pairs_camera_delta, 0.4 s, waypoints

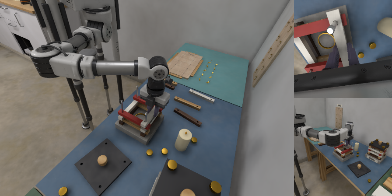R 25 63 640, -5 73 69, 86 39 -34, 21. Base. Camera 613, 6 -72 -69

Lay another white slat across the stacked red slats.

position x=+0 y=-2 z=-2 grip=+10 | base forward=+0 left=+0 turn_left=+0.0
